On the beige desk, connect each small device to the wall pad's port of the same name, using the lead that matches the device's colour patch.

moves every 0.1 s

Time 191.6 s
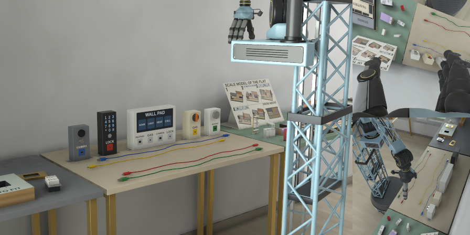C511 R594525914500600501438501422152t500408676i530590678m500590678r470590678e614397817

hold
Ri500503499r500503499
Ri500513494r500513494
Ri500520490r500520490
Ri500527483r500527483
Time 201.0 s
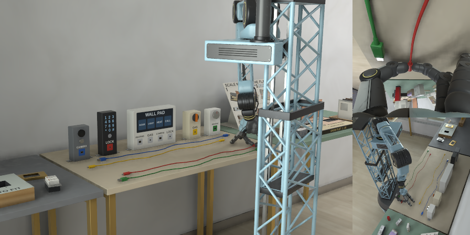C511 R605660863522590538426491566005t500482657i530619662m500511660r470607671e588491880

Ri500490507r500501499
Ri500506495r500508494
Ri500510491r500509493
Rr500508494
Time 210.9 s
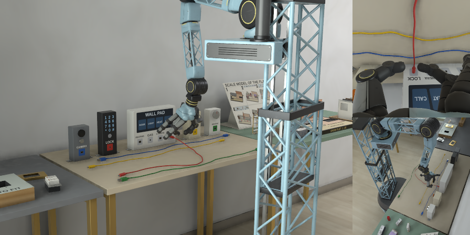C511 R511643860474592528418495443028t500474658i530624657m500525660r470625657e521466857

R538492498501517500500e514498508
R538498505501518500500e516504510
R537500507501518500500e517505511
R534501507501518500500e516505510
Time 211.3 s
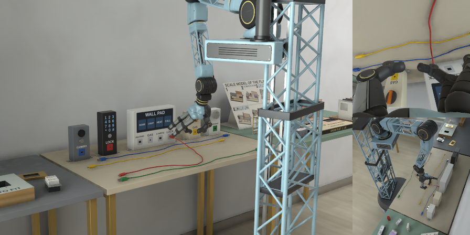C511 R528642862482592535406495466027t500474658i530624657m500524660r470625657e528466862

R531501508501518500500e515504509
R529501509501518499500e514502508
R528500510501518499500e514503507
R526500510501517500500e512502506
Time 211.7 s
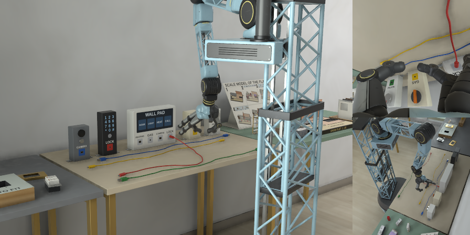C511 R540643866493591540400495493027t500474658i530624657m500524660r470625657e535468866

R526500510501517500500e511502505
R526500510501518500500e514501506
R527500511501518500500e515501506
R527501513501518500500e515500506
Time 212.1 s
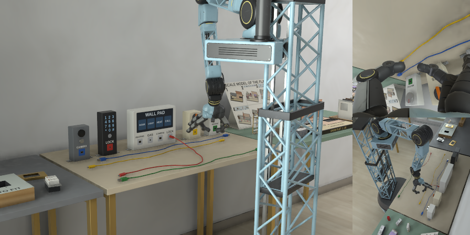C511 R552643871503591542402495519027t500474658i530624657m500524660r470625657e542468868

R526501514501518500500e516500506
R525502515501517500500e513500505
R525503517501517500500e511501504
R522506518501518499500e510504504
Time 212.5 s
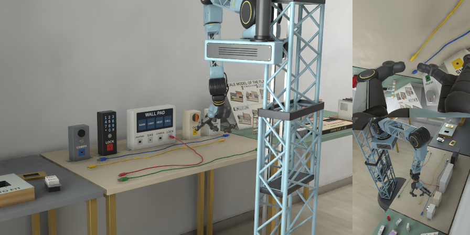C511 R563644878514590541410494544027t500474658i530624657m500524660r470625657e548468871

R517509519501517499500e505507503
R509512516501514500500
R502512512501509500500
R499507506500504500500
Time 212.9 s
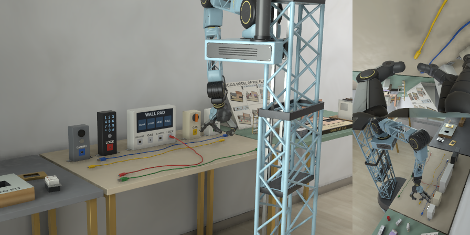C511 R567649884521590538420493559027t500474658i530624657m500524660r470625657e549472872

R500502502500501500500
hold
R500500500
hold
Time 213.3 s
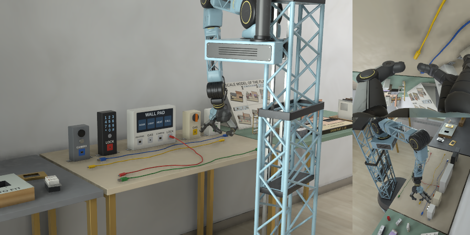C511 R567649884521590538420493560027t500474658i530624657m500524660r470625657e549472872

hold
R498505502
R496511505
R493518507
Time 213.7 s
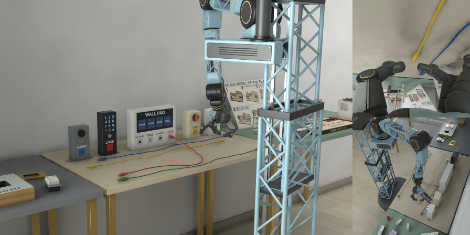C511 R566652886521590538420493560027t500474658i530624657m500524660r470625657e548475872

R492521507
R494518505e497518501
R496513504500499500500
R498506502
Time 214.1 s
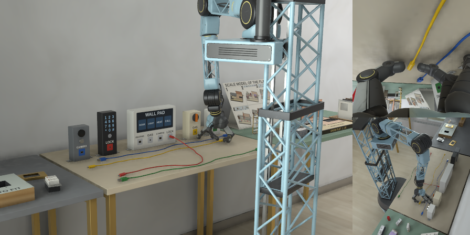C511 R563659888521590538420493559027t500474658i530624657m500524660r470625657e546482872

R499502500
hold
hold
R500502500t500503500m500496500
R500504500t500504500m500495500
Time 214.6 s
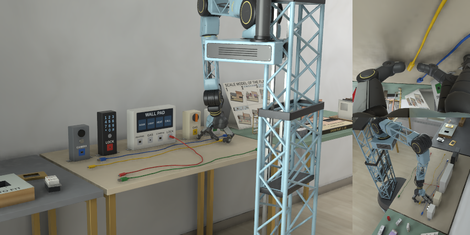C511 R563659888521590538420494559024t500475657i530624657m500522660r470625657e545482872

R500505500m500495500
Rt500503501m500495500
R499505501m500495500
Rt500502501m500495500
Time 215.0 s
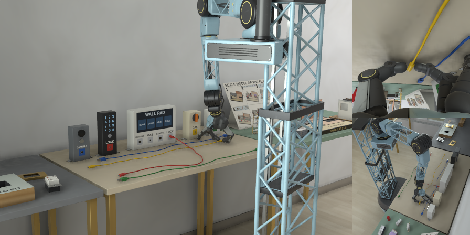C511 R564660888521590538420494559016t500478656i530625656m500516660r470625657e545483872

Rt500503501m500495500
Rm500495500
Rt500503502m500495500
Rt500503502m500495500
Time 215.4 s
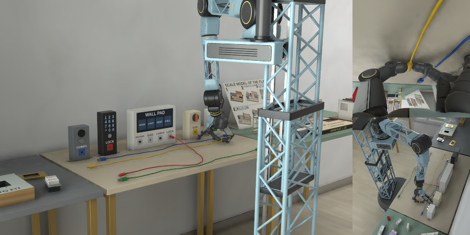C511 R564660888521590538420494559008t500480657i530625656m500511660r470625657e545483872

Rt500502500i500499501m500494497r500499501
Rt500511494i500497503m500481487r500494505
Rt500519489i500494505m500471477r500493506
R499505501t500521487i500493506m500469474r500492506
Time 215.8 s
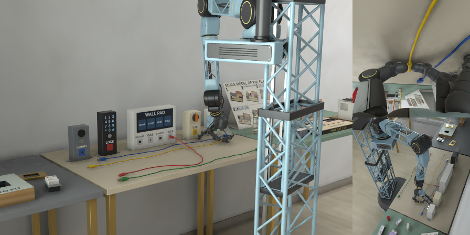C511 R563660888521590538420493559006t500481656i530624657m500510659r470619661e546483872

Rt500523487i500493506m500467473r500492506
Ri500493506m500466473r500492506
Ri500492506r500492505
Rr500492505
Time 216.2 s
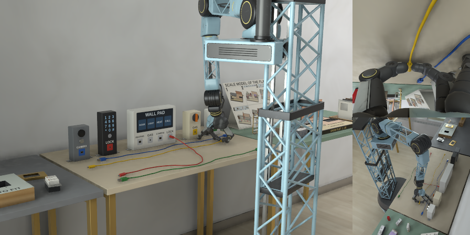C511 R563660888520590539420493559006t500481656i530623658m500510660r470611668e546483873

Ri500492506r500492505
Ri500506495r500515489
Ri500508493r500518487
Ri500509491r500517487
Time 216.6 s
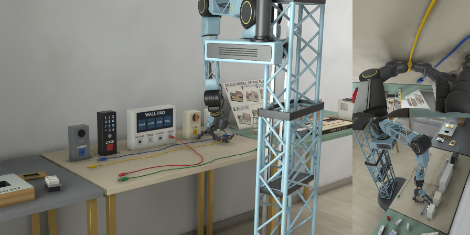C511 R564660888521590538420493559005t500481656i530628654m500510660r470621660e546483873

Ri500503497r500508493
Ri500498502
Ri500498502
Ri500497503
hold
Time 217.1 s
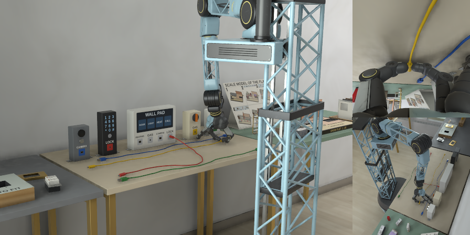C511 R563660888521590538420494559005t500481656i530627655m500510660r470626655e545483872

hold
hold
R500502501
R500499501
R502493498500498500500
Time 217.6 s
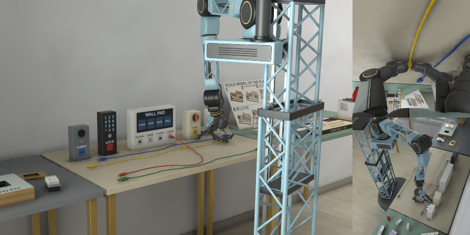C511 R563659888521590538419494559005t500482657i530626655m500510661r470626655e545482872

R505486493500496500500
R507478487500490501500
R506474485500485501500
R503481486499483501500e518484503
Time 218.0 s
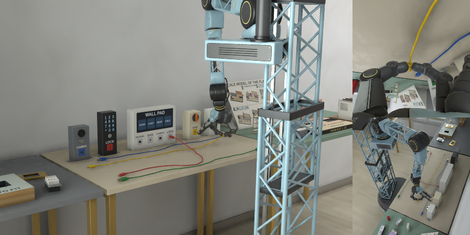C511 R566650883513590541411493544005t500482657i530626655m500510661r470626655e550475873

R498490489499482501500e518493504
R495496491500482501500
R495498492499482501500
R495498492499482501500
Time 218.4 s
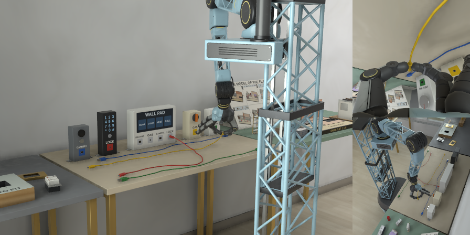C511 R564648879503591542403493522005t500482658i530626655m500510661r470626655e555473874

R495497493499482501500
R494498494500482501500
R492498496500482501500e509499502
R490498497499482501500
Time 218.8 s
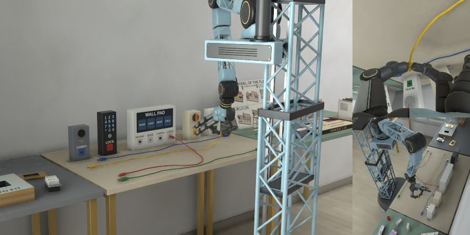C511 R560647876489591540401492492005t500482658i530626655m500510661r470626655e558472875

R488497501499482501500
R487498503499482501500
R486498503499482501500
R486498504499482501500
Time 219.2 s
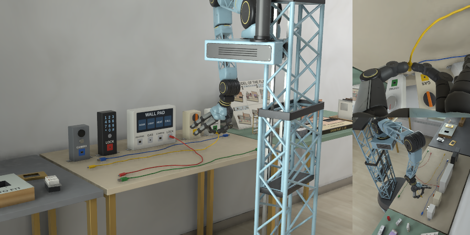C511 R554646877478591534407491465005t500482658i530626655m500510661r470626655e559470875

R486498504499482501500
R485499505499482501500e512495502
R483501508499482501500e512498502
R479508517499484501500
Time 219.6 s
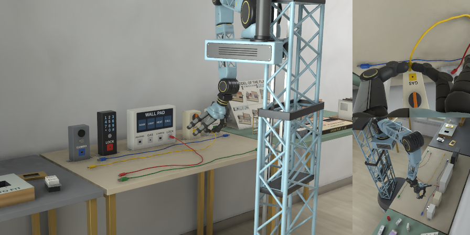C511 R547646880469592526419490442005t500482658i530626655m500510661r470626655e562468875

R474515524499486501500
R477515523499490501500
R485512517500495501500
R493506509
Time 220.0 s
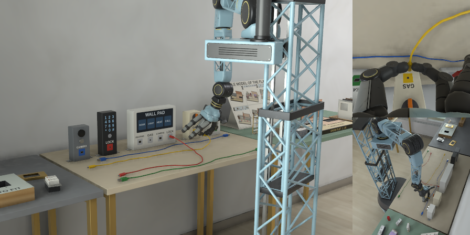C511 R539652888466591522427489432005t500482658i530626655m500510661r470626655e564473876

hold
R500500500500500500500
hold
R499500501
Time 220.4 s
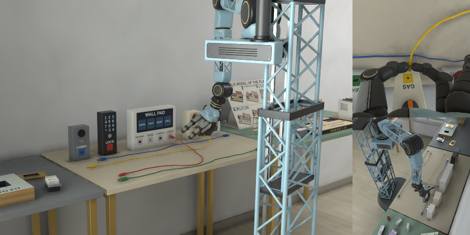C511 R539652889466591521427489432005t500482658i530626655m500510661r470626655e564474876

R494497508
R490495515500501500500
R490496515
R492498511
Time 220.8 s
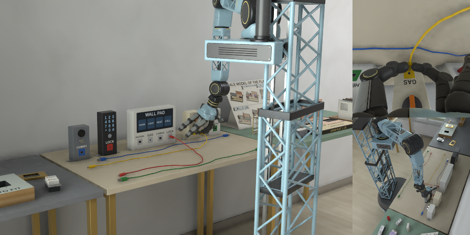C511 R535651894466591522427489433005t500482658i530626655m500510661r470626655e564473876

R494499508
R496500505
R497500503
R498500502
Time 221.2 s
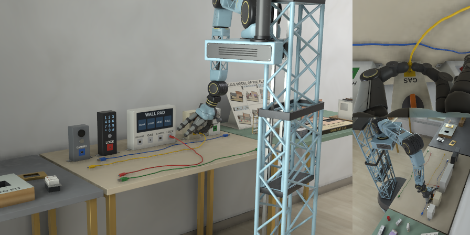C511 R533651896466591522427489433005t500482658i530626655m500510661r470626655e563473876

R498500503
R498500503
R497500504
hold
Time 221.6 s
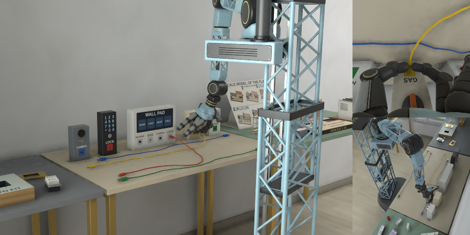C511 R533651896466591522427489433005t500482658i530626655m500510661r470626655e563473876

R497500505
hold
hold
R499500502500500500500t500517490m500472480
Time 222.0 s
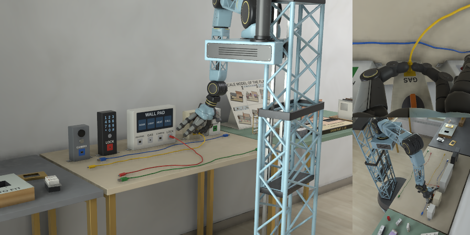C511 R533651897466592522427489433005t500482658i530626655m500510661r470626655e563473876

R500500501t500506497m500489494
R500500500t500499500m500499500
Rm500501500
R501500500t500499500
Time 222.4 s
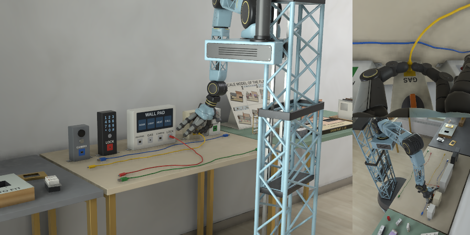C511 R533651897466591522427489433006t500481658i530626655m500511661r470626655e563473876

R502501499t500498500m500502500
R505501495499500500500t500496500m500504500e510501502
R508502492498499500500t500496500m500508499e515501503
R509504491498499501500t500499500i500499501m500506499r500499501
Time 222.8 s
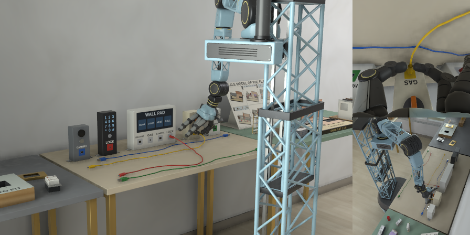C511 R535652894466592520427487432015t500478658i530626655m500516661r470626655e567473877

R507506492498499501500t500501500
R504504495t500502500i500499501
Rt500502500m500499500
R500500500m500499500
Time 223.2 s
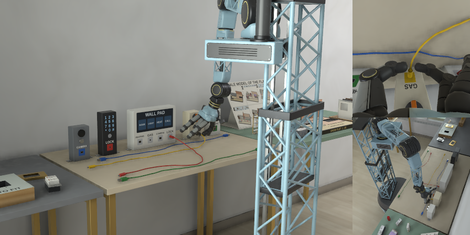C511 R537653893465592518428486432015t500479658i530625656m500518660r470625656e570475877

hold
Rt500501500m500498500
Rt500505500m500495500
R499500501m500495500
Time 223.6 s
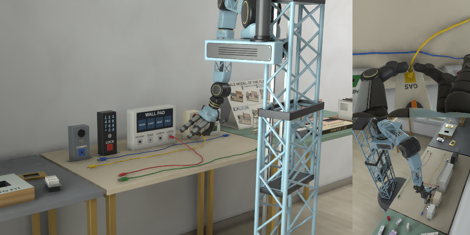C511 R537653893465592518428486432009t500482658i530625656m500514660r470625656e570475877

Rt500504500m500495500
R499500500t500504500m500495500
Rt500504500m500495500
Rt500504500m500495500
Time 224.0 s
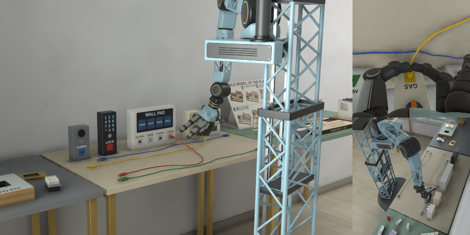C511 R536653893465592518428486432000t500486658i530625656m500510661r470625656e570475877

R499498500t500504500m500494500
R497496501t500500499m500497499
R496497503t500508495i500496503m500487492r500497503
R494498506t500506496i500494505m500491494r500495504
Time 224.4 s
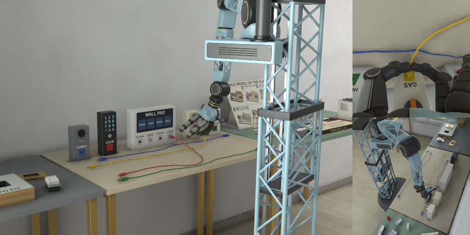C511 R536653893465592518428486432000t500487658i530623658m500508661r470624658e569474877

R493499509t500505498m500493496r500494505
R492499511i500497503r500495504
R492499510i500498502
R491498512
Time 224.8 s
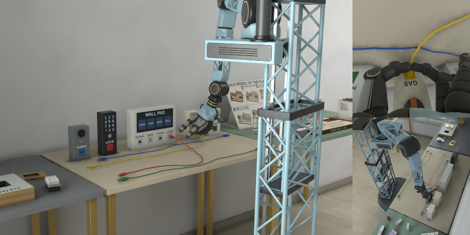C511 R535652895465592518428486432000t500487658i530619662m500509661r470618662e570474877

Ri500498501r500499501
Rt500505498i500498501m500490496r500499501
hold
Rt500506498i500499501m500489495r500498502
R493500509t500506497
R496500505t500502498i500501499m500493496r500501499
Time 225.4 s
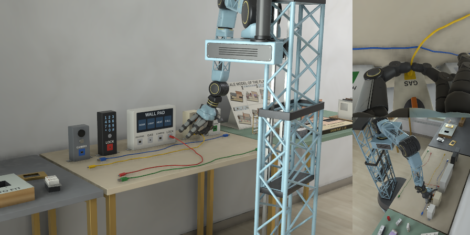C511 R535652895465592518428486432000t500487657i530616664m500510661r470616664e570474877

R500500501t500496500i500506496m500502499r500505496
R501500500t500493500i500508494m500508499r500508493
R502499499t500492501i500506495m500509500
R506492495
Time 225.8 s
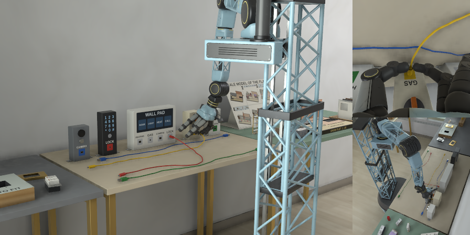C511 R535652895465592518428486432011t500482658i530624658m500516660r470623658e569474877

R512483492t500497500
R524477492t500499500i500503497m500501500r500501499
R537478495i500503497
R546486504501499499500e542486500
